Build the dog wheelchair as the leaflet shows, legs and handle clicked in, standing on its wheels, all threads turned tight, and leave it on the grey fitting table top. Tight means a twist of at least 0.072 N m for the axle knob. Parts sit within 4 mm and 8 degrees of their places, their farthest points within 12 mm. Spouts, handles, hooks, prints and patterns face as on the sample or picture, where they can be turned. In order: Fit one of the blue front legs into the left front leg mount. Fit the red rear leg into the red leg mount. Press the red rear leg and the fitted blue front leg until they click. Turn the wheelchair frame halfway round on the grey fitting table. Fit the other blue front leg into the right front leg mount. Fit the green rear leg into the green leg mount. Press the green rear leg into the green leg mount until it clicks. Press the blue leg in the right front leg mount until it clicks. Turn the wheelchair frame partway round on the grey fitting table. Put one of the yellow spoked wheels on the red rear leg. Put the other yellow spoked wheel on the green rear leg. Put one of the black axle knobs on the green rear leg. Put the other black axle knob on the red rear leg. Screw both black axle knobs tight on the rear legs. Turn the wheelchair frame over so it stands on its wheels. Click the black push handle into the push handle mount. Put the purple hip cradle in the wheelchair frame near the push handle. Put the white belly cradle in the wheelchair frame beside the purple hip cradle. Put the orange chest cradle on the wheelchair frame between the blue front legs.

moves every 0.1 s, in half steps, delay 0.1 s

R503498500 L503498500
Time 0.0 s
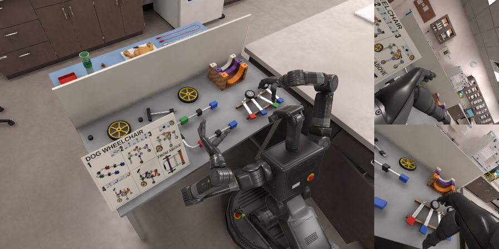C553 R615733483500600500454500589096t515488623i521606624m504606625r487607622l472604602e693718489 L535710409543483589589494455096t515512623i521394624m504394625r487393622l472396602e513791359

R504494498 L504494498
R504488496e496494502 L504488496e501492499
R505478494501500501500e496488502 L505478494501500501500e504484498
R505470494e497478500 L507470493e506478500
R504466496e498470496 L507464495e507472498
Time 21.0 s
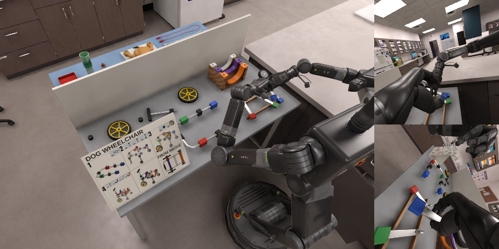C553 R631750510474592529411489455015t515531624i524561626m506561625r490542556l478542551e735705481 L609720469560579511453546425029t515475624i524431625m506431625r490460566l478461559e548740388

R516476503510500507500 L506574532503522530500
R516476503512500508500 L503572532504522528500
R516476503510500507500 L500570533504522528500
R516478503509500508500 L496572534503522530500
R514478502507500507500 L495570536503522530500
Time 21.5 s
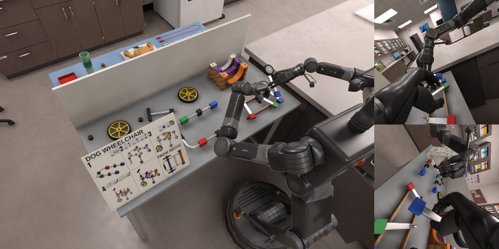C553 R635744512468587537412487454015t515531624i524561626m506561625r490542556l478542551e742703478 L610741478538592502427532439029t515475624i524431625m506431625r490460566l478461559e552737398

R513482501507500504500 L490570537503522530500
R510482501507500504500 L489568539504522528500
R506484500504500504500 L486562539504520528500
R506488500504500504500 L485560538504520528500
R506490500 L486548530504518522500
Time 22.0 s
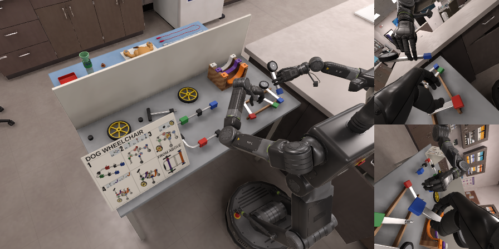C553 R638740513464583542413486453015t515531624i524561626m506561625r490542556l478542551e746702475 L606760489513599499411511456029t515475624i524431625m506431625r490460566l478461559e558732409

R504492498503500503500 L490532520502512515500
R501492496 L492518512502506510500
hold
hold
hold
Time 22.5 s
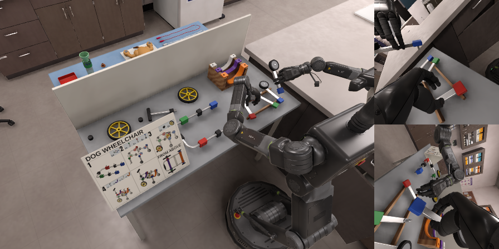C553 R639739514462582544413485453015t515531624i524561626m506561625r490542556l478542551e748702474 L603769495499600499406499466029t515475624i524431625m506431625r490460566l478461559e562729415

hold
hold
Rt503529488m500485493r500501499
R496496496 L500496497
L498496496
L498496496
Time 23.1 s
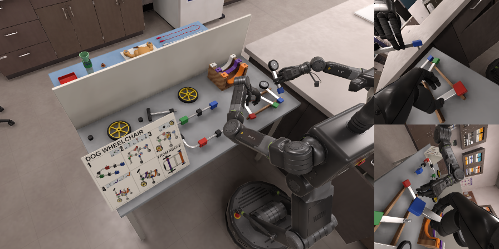C553 R639739514462582544413485453015t515531624i524561626m508561625r490543556l478542551e747702475 L604768495499600500406499465029t515475624i524431625m506431625r490460566l478461559e562729415

hold
hold
L500512497
L501526496500502500500
L503540494
L501544496
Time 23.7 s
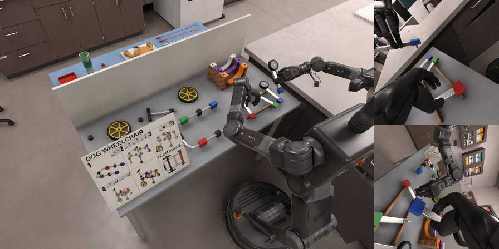C553 R639739514462582544413485453015t515531624i524561626m508561625r490543556l478542551e747702475 L604771494499600500406499466029t515475624i524431625m506431625r490460566l478461559e563730415

L500540497501500499500
L498532496
L498524496
L500520497
L500512497
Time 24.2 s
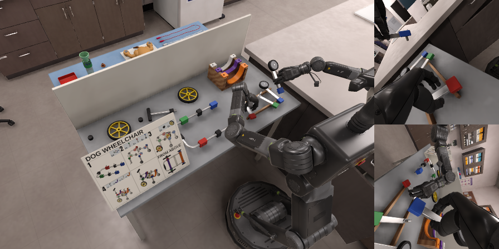C553 R639739514462582544413485453015t515531624i524561626m508561625r490543556l478542551e747702475 L604781494500600500406500466029t515475624i524431625m506431625r490460566l478461559e565734413

hold
hold
hold
Lt500494500i500504500m501505500
hold
Lm500505500
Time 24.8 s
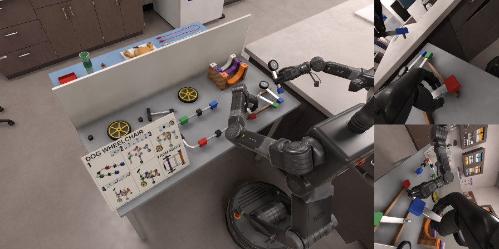C553 R639739514462582544413485453015t515531624i524561626m508561625r490543556l478542551e747702475 L604783494500600500406500466025t515473625i524433625m506434625r490460566l478461559e566735413

Lt500495500i500504500m500505500
Lt500495500m500503500
Rt504529488m497485492 Lt500500499i500504501m500500499
Lt500494498i500501499m500504498r500500499
Lt502482494i499507498m499510496r500500497l501500498
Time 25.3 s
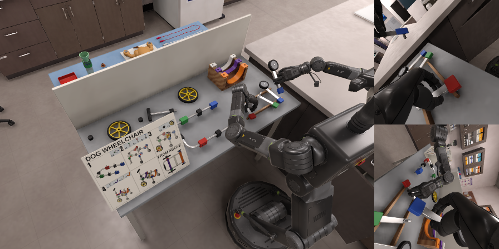C553 R639739514462582544413485453015t515531624i524561626m506561625r490543556l478542551e747702475 L604783494500600500406500466019t515470625i524437626m507436626r490460566l478461559e566734413

Lt503471489i498511495m499514494
Lt504468487i498514495m499515493r500500497l501499497
Lt503470487m499515493r500500497
Lr500500497l501500498
Lr500500497l500500498
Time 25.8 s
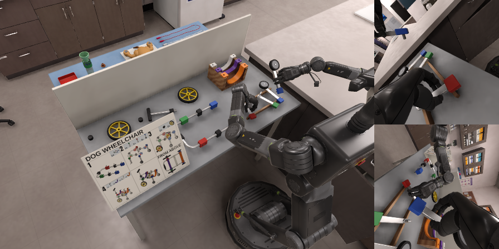C553 R639739514462582544413485453015t515531624i523561626m505561625r490543556l478542551e747702475 L604783494500600500406500466015t515467624i524437625m506438625r490460562l479460556e566735413

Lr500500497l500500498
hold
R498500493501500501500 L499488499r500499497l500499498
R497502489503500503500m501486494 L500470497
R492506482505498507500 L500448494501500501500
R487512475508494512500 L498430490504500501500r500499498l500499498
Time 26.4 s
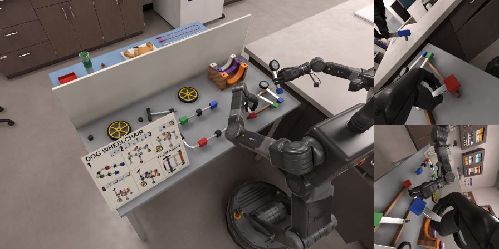C553 R639739513462581544413485453015t515531624i523561626m505561625r490543556l478542551e748702474 L604781494500600500406500466015t515467624i524437625m506438625r490459558l478459553e565734413

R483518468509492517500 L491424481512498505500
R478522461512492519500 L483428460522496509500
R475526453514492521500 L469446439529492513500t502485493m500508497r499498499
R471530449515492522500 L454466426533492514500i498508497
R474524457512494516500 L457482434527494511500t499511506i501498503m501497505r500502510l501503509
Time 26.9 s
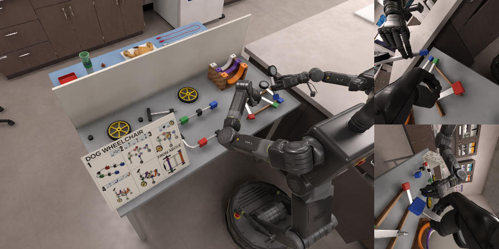C553 R634744505447570548419476446015t515531624i524561626m507561625r490543556l478542551e750708471 L600764487493599514407499463000t516451618i523444623m506448621r490458556l478458551e553734404

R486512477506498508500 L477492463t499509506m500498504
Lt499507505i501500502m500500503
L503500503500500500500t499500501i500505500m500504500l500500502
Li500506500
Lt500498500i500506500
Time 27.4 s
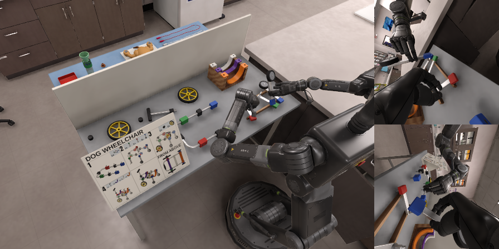C553 R630748500441563550423473443015t515531624i524561626m507561625r490543556l478542551e750712470 L594761479487596526408499460000t515459625i524443626m506447625r490460566l479461560e547736392

L498496496t501489497i499505498m500505498r500499499l500500499
R503496497 L500498497t501486495i498505497m499505497
R513496504 L505504507494502497500t500496498i500495500m500498499
R525498512 L514510518488506495500t500511500i501488501m500488500r500500501
R543498521 L524514530481508491500t500520500i501485500m500485500l500500501
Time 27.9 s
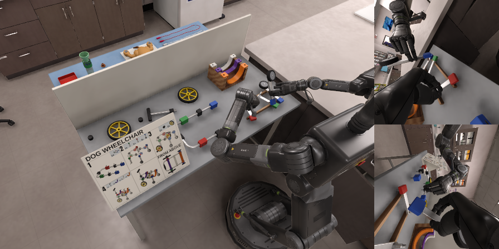C553 R631748500441563550423473443015t515531624i524561626m507561625r490543556l478542551e751712469 L595762480488596525408499461000t515455624i524447625m506448625r490459565l478461559e547736394

R555498526 L531518537476510491500t499519501i500488500m500485501
R559496527 L533520541476510491500
R552496523t502529488m499486493 L529518537478510491500m500496500
R539496517 L521512524483508492500
R524498509 L512506514488506495500
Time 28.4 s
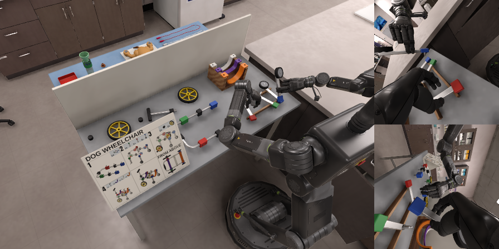C553 R645748507441563550423473443015t515531624i524561626m507561625r490543556l478542551e758711463 L603768489497600505405499469029t515475624i524432626m506431626r490460566l478461560e558732410

L504502504
R500496497
hold
hold
L499512499
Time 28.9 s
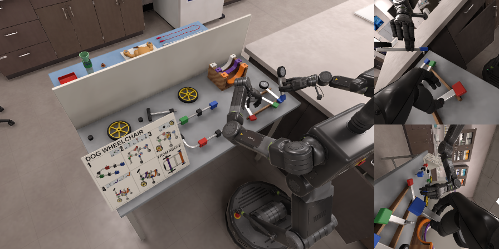C553 R648748509441563550423473443015t515531624i524561626m507561625r490543556l478542551e760710462 L605769491500600500404500472029t515475625i524432626m506431625r490460566l478461560e561731414

L499528499
L499540499
L499546499
L499540499501498499500
L499532499
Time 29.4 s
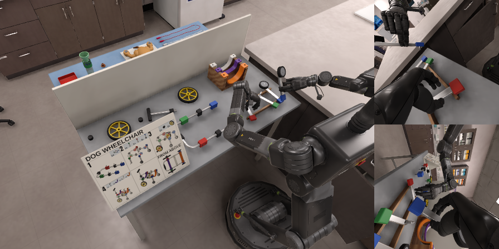C553 R648748509441563550423473443015t515531624i524561626m507561625r490543556l478542551e760710461 L604777491500600500404500472029t515475625i524432626m506431625r490460566l478461560e563733413

L500526497500500500500
L500522497
L501512499
hold
L497502497
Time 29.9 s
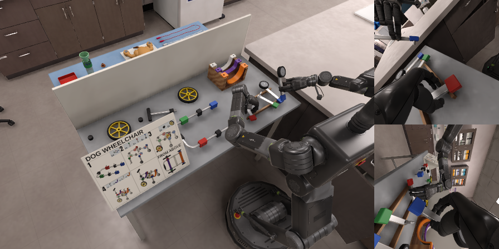C553 R648748509441563550423473443015t515531624i524561626m507561625r490543556l478542551e760710462 L605783491500600500404500471029t515475625i524432625m506431625r490460566l478461560e565735412

Li500498500
L497498497
L497484497i500497500
L497466497
L499448499i500499500
L500440497i500501500
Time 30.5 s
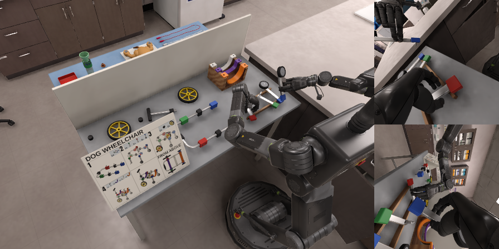C553 R648748509441563550423473443015t515531624i524561626m507561625r490543556l478542551e760710462 L604780492500600500404500471030t515475625i524430625m506431625r490460566l478461560e564734413

L500446497
L498458496
Rt503529488m498485492 L498476496
hold
hold
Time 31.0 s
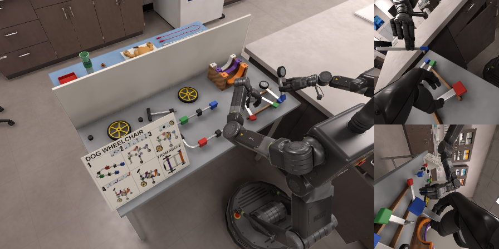C553 R648748509441563550423473443015t515531624i524561626m506561625r490543556l478542551e760710462 L604769491500600500404500471030t515475625i524431625m506431625r490460566l478461560e562731414

hold
L499510504
L496524510
L495538514
L497544516
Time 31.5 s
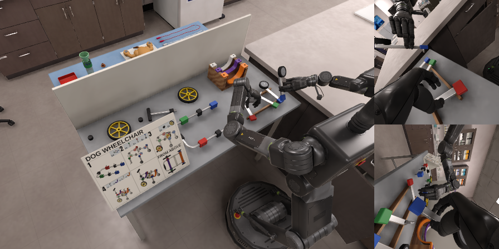C553 R648748509441563550423473443014t515531624i524561626m506561625r490543556l478542551e760710462 L604772493500600500404500471030t515475625i524431625m506431625r490460566l478461560e563731414

L496540510
L497534503
L499528499
L500524497
L500512497
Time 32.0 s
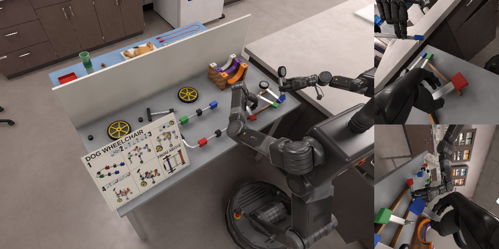C553 R648748509441563550423473443015t515531624i524561626m506561625r490543556l478542551e760710462 L603782495500600500404500471030t515475625i524431625m506431625r490460566l478461560e567733416

hold
L499498499
hold
Lt500497500i500502500m500502500
Lt500494500i500505500m500505500
hold
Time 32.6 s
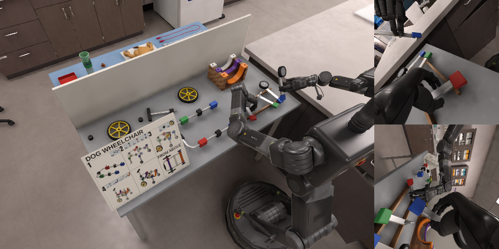C553 R648748509441563550423473443015t515531624i524561626m506561625r490543556l478542551e760710462 L603784495500600500404500471028t515474625i524432625m506432625r490460566l478461560e568733416

Lt500495500i500505500m500505500
Lt500496500i500505500m500505500
Lt501500500i500505500m500505500
Rt502529488m500486493 Lt501493498i499502499m500502499
Lt502481493i498507497m500506496r500500498l501499498
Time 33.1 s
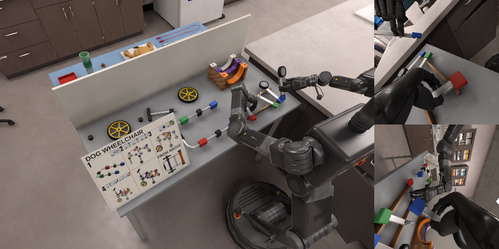C553 R648748509441563550423473443015t515531624i524561626m506561625r490543556l478542551e760710462 L603784496500600500404500471018t515471625i524438626m506438626r490460566l478461560e568733416

Lt503469487i498511495m499511494r500500497
Lt503469487i498514495m499513494l501499497
L500496497t503471488i498515495m499514494r500500497
Lr500500497l500500498
Lt503472488l500500498
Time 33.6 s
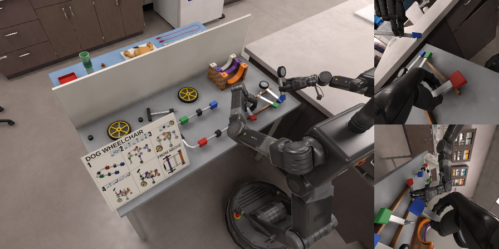C553 R648748509441563550423473443015t515531624i524561626m507561625r490543556l478542551e760710462 L603784495500600500404500471015t515467624i524437625m506437625r490459562l479460557e568733416

Lr500500497l500500498
hold
R498498496 L500494497r500500497l500499498
R492500490501500501500 L500480497
R485502484503500503500 L500460497
R476502473506500505500 L498438496504498501500r499499498l500499498e476484497
